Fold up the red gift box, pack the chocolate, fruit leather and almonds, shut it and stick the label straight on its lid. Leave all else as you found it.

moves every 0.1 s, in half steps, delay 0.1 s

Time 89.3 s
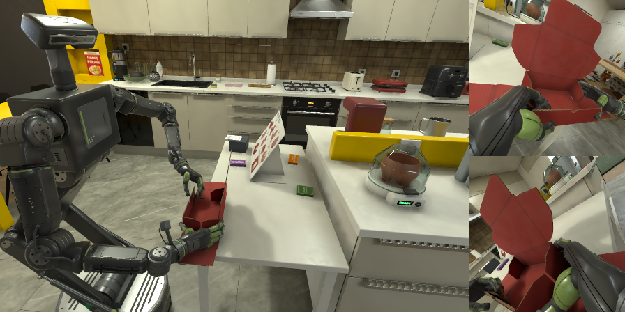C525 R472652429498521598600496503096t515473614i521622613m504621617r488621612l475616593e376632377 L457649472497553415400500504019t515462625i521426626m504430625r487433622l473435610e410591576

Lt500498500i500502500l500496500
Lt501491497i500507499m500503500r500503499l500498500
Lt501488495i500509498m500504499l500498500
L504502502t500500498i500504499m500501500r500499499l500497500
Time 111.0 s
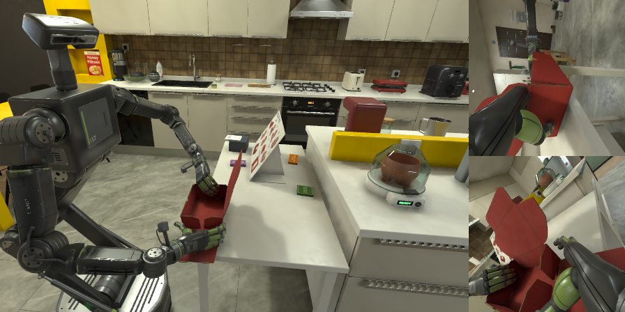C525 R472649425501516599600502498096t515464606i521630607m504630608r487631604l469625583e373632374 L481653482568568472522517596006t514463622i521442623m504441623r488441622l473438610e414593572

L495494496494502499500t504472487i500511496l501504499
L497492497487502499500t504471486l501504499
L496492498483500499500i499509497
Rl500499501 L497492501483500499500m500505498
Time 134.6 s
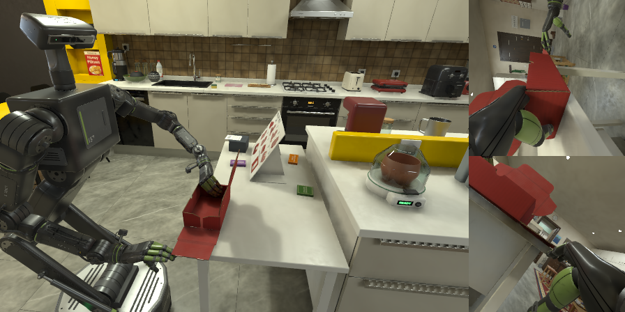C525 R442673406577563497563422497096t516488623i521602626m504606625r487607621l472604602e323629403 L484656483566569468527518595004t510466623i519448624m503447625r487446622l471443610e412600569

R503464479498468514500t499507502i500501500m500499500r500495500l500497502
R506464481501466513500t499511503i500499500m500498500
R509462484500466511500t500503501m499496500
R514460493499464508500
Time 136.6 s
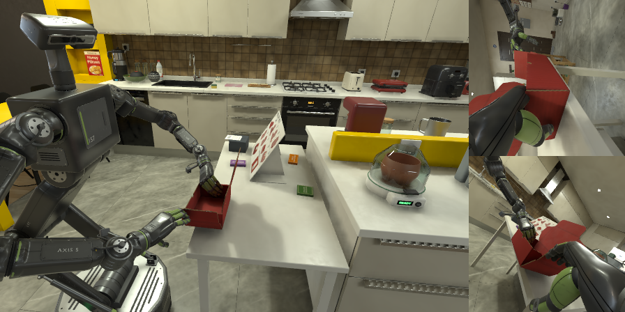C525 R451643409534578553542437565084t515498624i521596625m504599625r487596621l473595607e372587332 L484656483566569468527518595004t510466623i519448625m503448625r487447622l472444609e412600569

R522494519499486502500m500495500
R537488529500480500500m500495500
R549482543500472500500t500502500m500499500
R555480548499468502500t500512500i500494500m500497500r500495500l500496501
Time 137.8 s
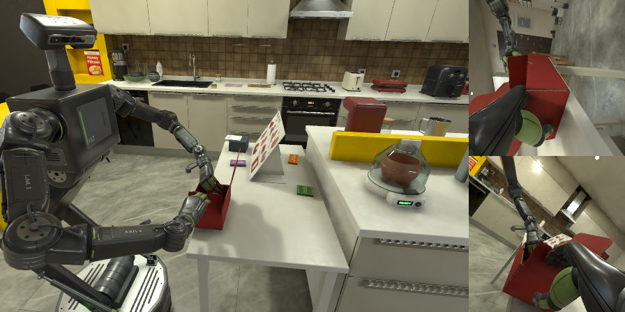C525 R468639428512576563515435575058t515509624i521580625m504584625r488585621l473587609e400594345 L484656483566569469527518595004t510467623i519448625m503448625r487447622l472444609e412600569

R510516517500498500500i500502501
R508516517t500505500i500496500m500495500r500495500l500494500
R508514517497498501500
R507516514t500505500m500495500r500495500l499495500 L496534498
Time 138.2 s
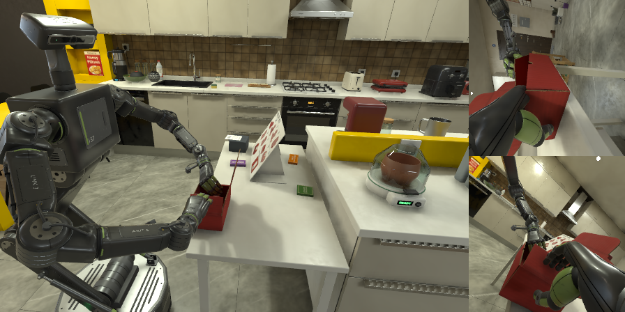C525 R469641431511576564514435575049t515514624i521577625m504579625r488580621l473582609e403596348 L484656483566569469526517595004t510467623i519448624m503448625r487446622l472443609e412599569

R506516511497500501500t500504500m500497500r500497500
R504514511497500501500t500507499i499497500r500494500l500495500
R506514511496498500500t501519496i499490498m500495499
R506514511490498502500t503530491i499483496m500492498
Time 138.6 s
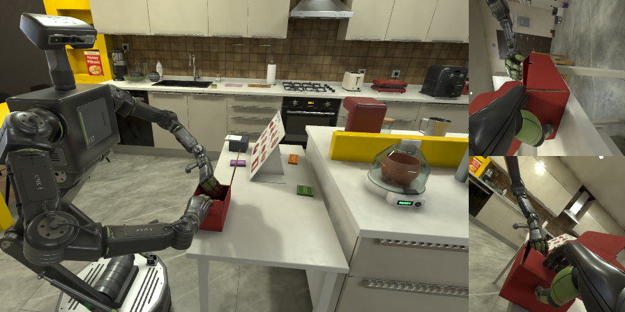C525 R469643433510577563513436576038t515520624i521573625m504574625r488573621l472576609e405597350 L484656483566569470526517595004t510467623i519449624m503447625r487446622l472443609e412599569

R506514511481500505500t502524494i500487498r500497500l500497500
R505514518476500505500t501514497i500494499m500498500
R504514521473498506500t500504500i500499500m500502501
R504514521472498505500t500499501i500503501m500504502
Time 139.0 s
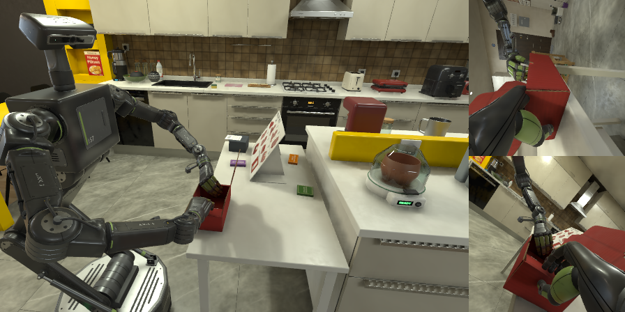C525 R470646433508584553514446583021t516530622i521565624m504567623r488569621l473571609e408593350 L484656483566569470526517595004t510467623i519449624m503448625r487446622l472443609e412599569

R504518521472500505500t499495501i500505501m500504501
R504522517472500505500
R503520512471500507500t500501500m500502500
R503516508471500502500
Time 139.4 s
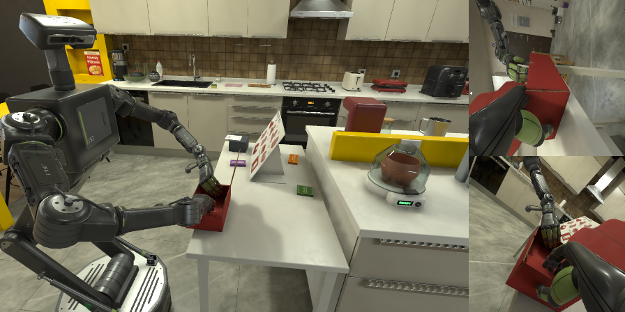C525 R470648435505594534515465593033t515523623i521570625m504572625r488568621l473571609e415584352 L484656483566569470526517595004t510467623i519449624m503448625r487446622l472443609e412599569

R505514504471500496500t501504500
R505512502475500487500t501506499i500497500m500498500l500498500
R506510501480500476500
R507506499483500469500m500498500l500498500
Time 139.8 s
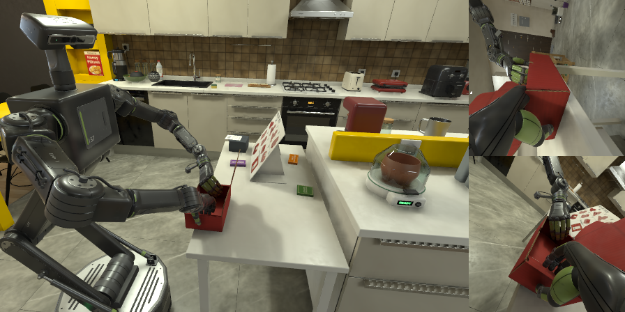C525 R471651435511599513514485598032t516524623i521570625m504572625r488568621l473570609e421572355 L484656483566569470526517595004t510467623i519449624m503448625r487446622l472443609e412599569

R509504500486500472500t499504500i500496500m500498500
R510504502489502476500t499505500r500499500l500499500
R506504507493498477500t499506499i500494499m500498500l500498500
R508500501494494478500t499509499i500493499m500497500l500497500e540410568
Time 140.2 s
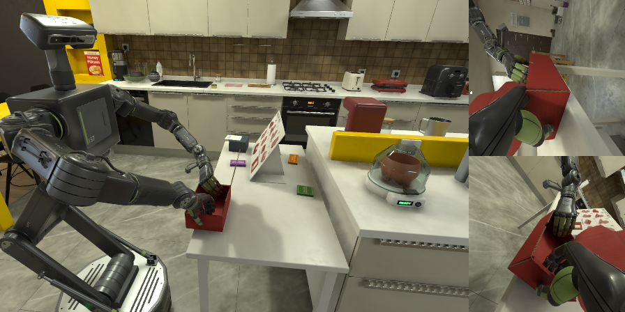C525 R472652435531595504512492599029t517525624i521569625m504569625r488568621l473568609e428555363 L484656483566569470525517595004t510467623i519449624m503448625r487446622l472443609e412599569

R513502495494496478500t500511498r500499500e520458539
R516506494494496473500t500512497i500493498m500497499e506496511
R518508495492492468500t499512497i499491498m500497499r500499500l500498500e501512498
R517510496494490465500t499511497i499491498m500497499r500498500e499522493
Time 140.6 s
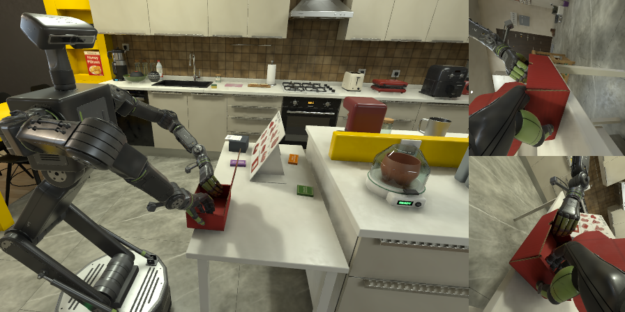C525 R473652433548588502507494600021t518530623i521566625m504566624r488567621l473566609e430551367 L484656483566569470525517595004t510467623i519449624m503448624r487447622l472444609e412599569

R520508498494490463500t498510497e499528493
R519508497497492468500t498511497i500491498m500498500l500499500e490538478
R517508496502496475500t498512497i500490498m500498500r500498500e481552463
R515510496507498484500t498513496i500489497m500498500l500499500e471560457
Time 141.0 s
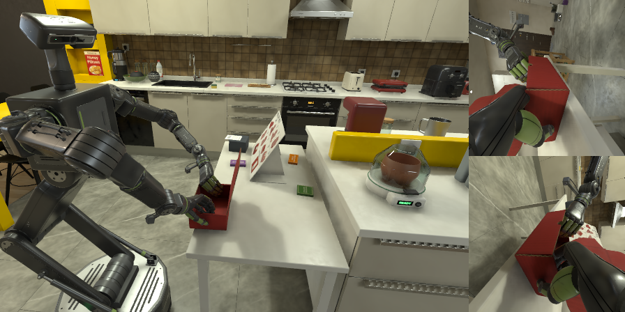C525 R476652433566575504499496600017t518532623i521565625m504563624r488565621l473564609e430555365 L484656483567568471524516596004t511468623i519449624m503449624r487448621l473445609e413598570

R512510497513498490500t499515495i499486496m500497499r500498499l500498500e464566454
R512506497518500495500e457564453
R511504496517502496500t500516495i499485496m500496499r500498500e457562459
R511498496517502496500t500517494i500484495r500499500
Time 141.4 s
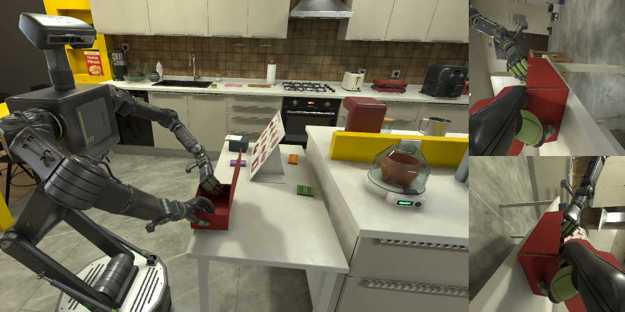C525 R477652433572569511497487599016t517533623i521565625m504563624r488563621l473562609e422568355 L485655483569567473525513596004t512469624i519450624m503450624r487449621l473445609e413597570

R509498495516500498500t501518494i500483495m501494498r500499500
R509498495516500498500t502519493i499483494m501493497r500498500l499499500
R509498495514502497500t502520493i498482494e479528489
R509500495510502498500t502521492i498481493m500492497r500497499l500499500e486516492
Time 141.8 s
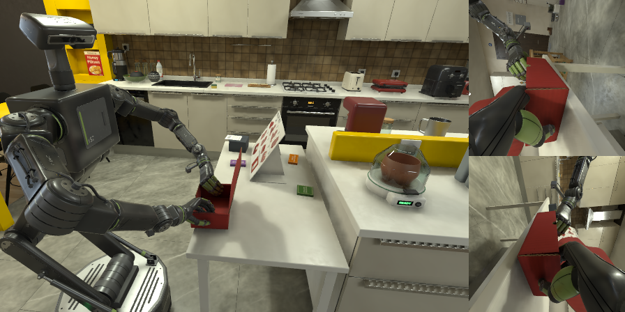C525 R477651433573566520497475597014t516535622i522564625m505563625r488562621l473561609e415576350 L485656484568568472525514596004t512469624i519450624m503450624r487449621l473445609e413597570

Rt503522492m500491497r500495498e495506498
R511500496
Rt504523491i499480493m500490496
Rt505524490i499479492m500489495
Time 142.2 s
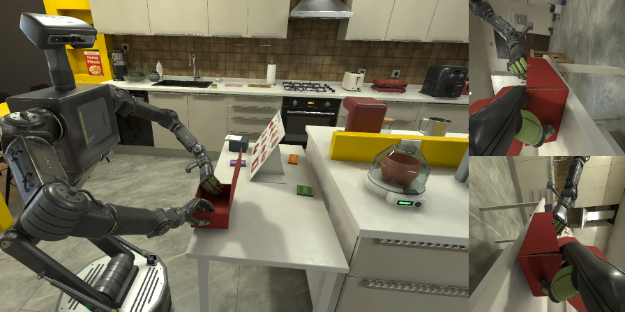C525 R477651433573564522497471596014t515535622i521564625m504564625r487563622l473560609e414578349 L485656484567568472525515596004t511468624i519450624m503450624r487449621l473445609e413598570

hold
Rt505525489i499478491r501494498
hold
hold
R512502497496500500500t503514495i499487496m500494497r500497499
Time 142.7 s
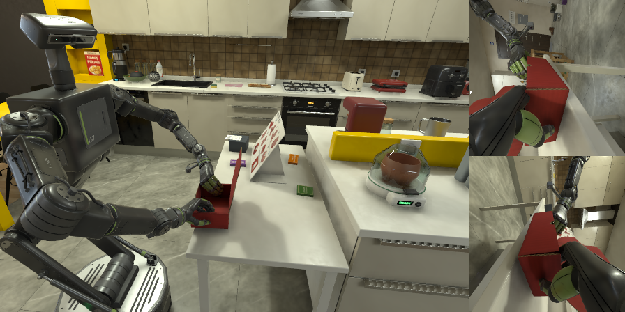C525 R477651433573564522496471596014t515535622i521564625m504564625r487563622l473560609e414578349 L485656484567568472524516596004t511468624i519450624m503450624r487449621l473445609e413598570

R514504497487498501500t500501500i500499500m500499500r500499500
R513508499480496502500t500498500i500502500m500502500r500502500l500502500
R514510502477494503500m500502500
R512512503474492504500r500502500l500502500
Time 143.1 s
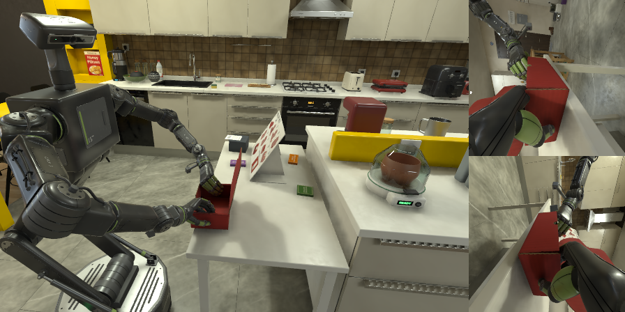C525 R478652432572567517494482598018t515533623i521568626m504565625r487564622l473562609e417575351 L485656483567568472525515596004t511468623i519449624m503449624r487449621l473445609e413598569

R509508504474492504500t500496502i500498500m500495500r500495500l500495500
R505504502488494501500t500495502m500495500r500495500l500495500
R504500502504498502500m500495500r500495500l500495500
R499500502514498502500t500501500i500497499m500499500l500497500e455562467
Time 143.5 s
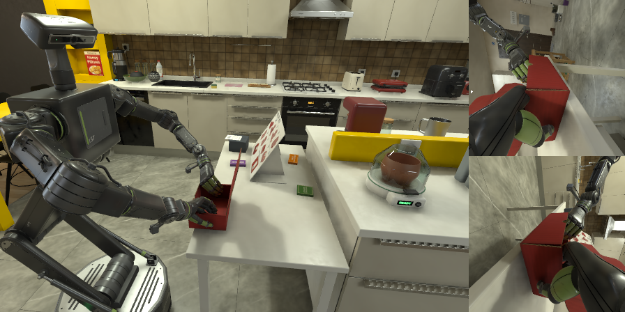C525 R479653433571570512489495599022t515528624i521568626m504562625r487561622l473559609e422569355 L485656483566569471525517595004t510468623i519449624m503449624r487448621l473444609e412599569

R502498495515500500500t501514496i500491497m500497498l500503500
R506498485512504499500t502529490i499485495m500494497e468534479
R506492492514502497500t503529489i499483495m501492497
R506490496516500498500t503528488i499480493m501489495r501495498
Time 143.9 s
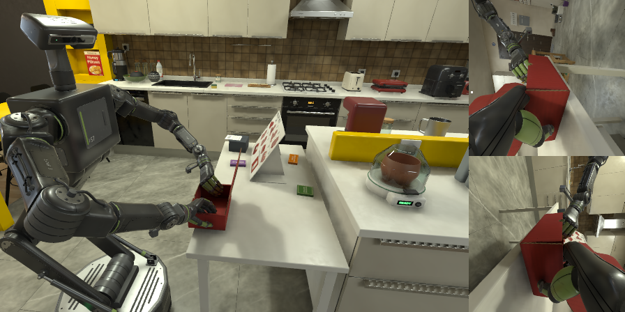C525 R479652432571568518489485598017t515533623i521567625m504563625r487559622l473559609e414579349 L485656483566569470525517595004t510468623i519449624m503449624r487448621l473444609e412599569

R505488498515500500500t504528488i499479493m501487495r501493497
R503488497515500500500m500487494
R504488495514500497500
R504492495510500498500i499481493
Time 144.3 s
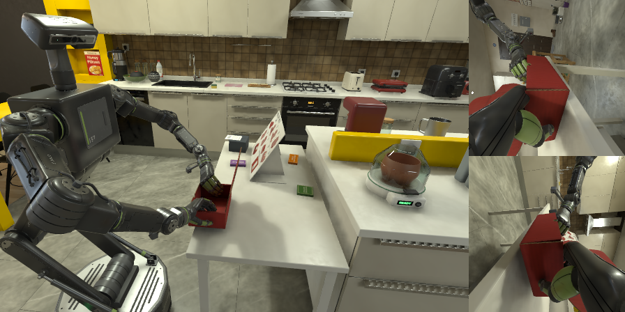C525 R478650433571566526489474596015t514534623i521565625m504563626r487561622l473561609e416575350 L485656484566568469526518595004t511467623i519449624m503448624r487448621l473445609e412600569

Rl500498500
hold
Ri499484494
hold
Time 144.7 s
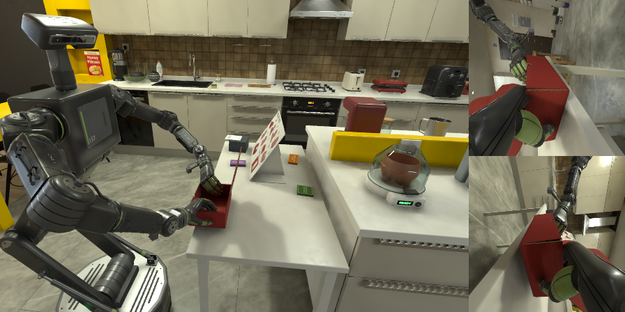C525 R479650432571565527489472596013t514534623i521563625m504562625r487561622l472560609e416575350 L485656484566568469526518595004t511467623i519449624m503448624r487448621l473445609e412600569

hold
R503494497502502501500t503515495i500492498m500494498r500496498l500499500
R503496499497502503500t500499500i501500500m500499500r500499500l501500500
R503500499491504505500t500498500i500502500m500502500r500502500l500502500
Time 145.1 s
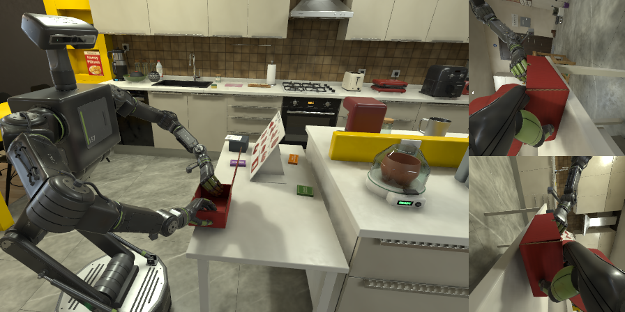C525 R479650432571566526490473596014t514534623i521563625m504562625r487561622l472560610e416575350 L485656484566568469526518595004t511467623i519449624m503449624r487448621l473445609e412600569

R501504498491504507500t500497500i500503500m500503500r500503500l500503500
R500504500488502508500
R499504506487500510500t500499500e508492506
R500504509486500511500t501503501m500494500r500494499l500494500e534456522
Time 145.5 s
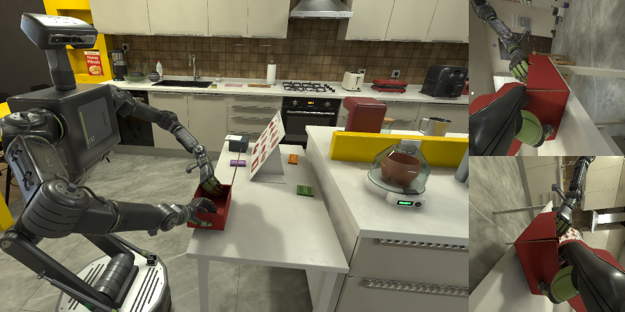C525 R478651432568571518493482598022t514530623i521568626m504565626r487564622l472563610e415576349 L485656483566569469526518595004t510467623i519449624m503448624r487447621l473444609e412600569

R503504508482500512500t501498501i500499500e556426542
R505506504482500512500m500494499r500494500l500494500e554426547
R506504501t501509498i499496499m501498499r500499500l500502499
Rt502524492i499489497m501496498
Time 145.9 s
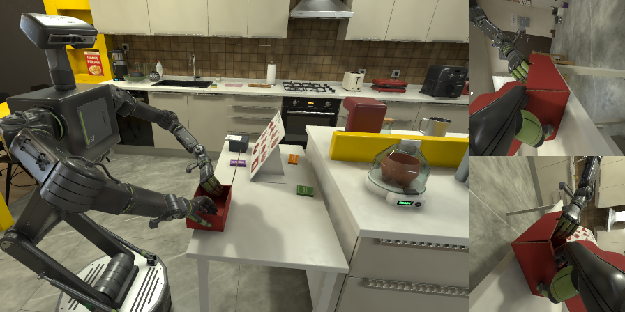C525 R478652433562578510494492599022t515527625i521568626m503560626r487558622l472557610e423565356 L485656483566569469526517595004t510467623i519449624m503448624r487447621l473444609e412599569

R503502499504500502500t503535486i499483495m501493497
R501502503506500501500t504533486i500485495m500491496
R500502504511500500500t504532485i500484494m500490495r500499500l500499500
R499500508515498500500
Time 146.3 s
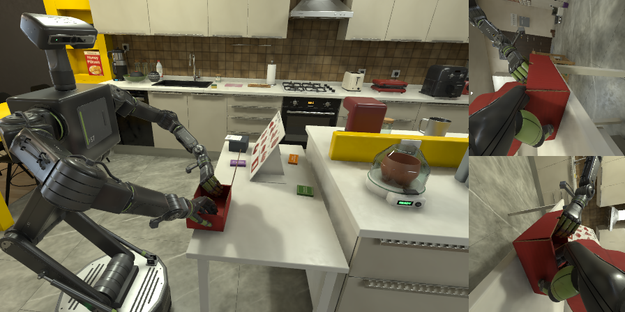C525 R478652432562578511494491599013t515534624i521564625m504560625r487558621l472560609e422567355 L485656483566569470526517595004t510467623i519449624m503448624r487447621l473444609e412599569

R498502504518498499500i499485495
R499500502518500499500
R498500504518500499500r501495498
R499498506520500498500
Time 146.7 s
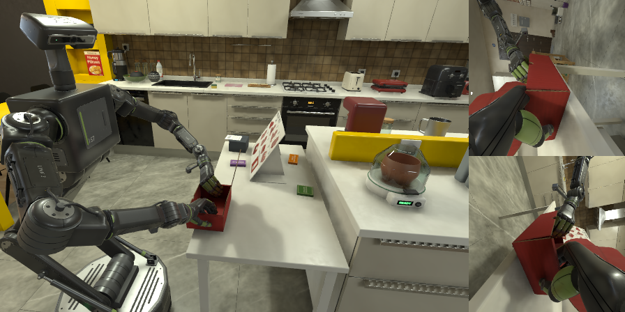C525 R478652431562576521494478597009t514536623i521560624m504559625r487558622l472559609e405591347 L485656483566569469526517595004t510467623i519449624m503448624r487447621l473444609e412599569

R500498504520498498500
R500500504513498499500t507529487i500491497r501494497
R499500506507500499500i500494497m501493497r501493497l501498500
hold
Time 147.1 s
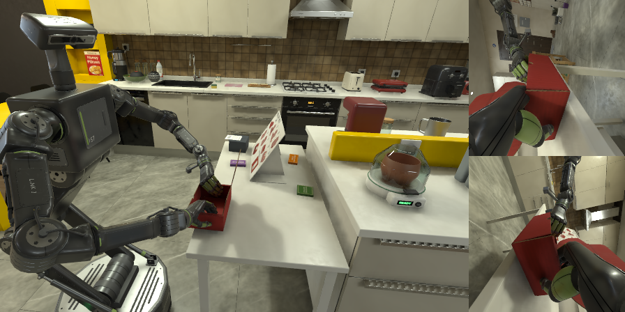C525 R478652431563572528494468595005t513537622i521556623m504557624r488559622l472560609e399600348 L485656483566569469526518595004t510467623i519449624m503448624r487447621l473444609e412600569

R500498509m500493497
Rt507527488i499494498l501497499
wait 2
R501500507499502502500t507524489i500496498m500494497
R501504507497504503500t506519493i500499500m500496499r500493497
